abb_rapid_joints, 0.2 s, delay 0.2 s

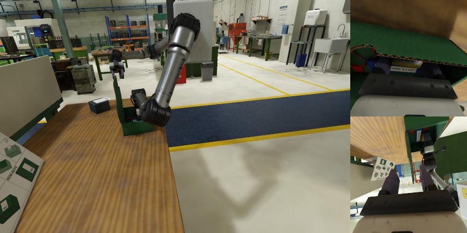R joints 53 47 -62 98 108 -71 -65, 492 -156 1064, -18 71 -68, -97 -24 1, 50. L joints 23 30 -69 112 32 -92 83, 310 98 832, 0 0 -100, -23 97 0, 69. Torso joints 472. Base. Camera 77 1099 1332, 3 -90 -43, -100 -1 -6
T_ROB_R: MoveAbsJ [53.3,46.6,-61.6,98.2,108.0,-70.6,-65.3], vmax, fine, tool0;
T_ROB_R: g_MoveTo 49.5;
T_ROB_L: MoveAbsJ [22.5,30.2,-68.7,112.3,31.7,-91.7,82.8], vmax, fine, tool0;
T_ROB_L: g_MoveTo 69.2;
Set_torso [471.6];
Set_base [0.0,0.0,0.0];

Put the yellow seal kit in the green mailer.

T_ROB_L: MoveAbsJ [22.0,29.9,-69.0,110.8,31.0,-90.3,82.3], vmax, fine, tool0;
T_ROB_L: g_MoveTo 59.3;
Set_base [0.1,0.0,0.0];
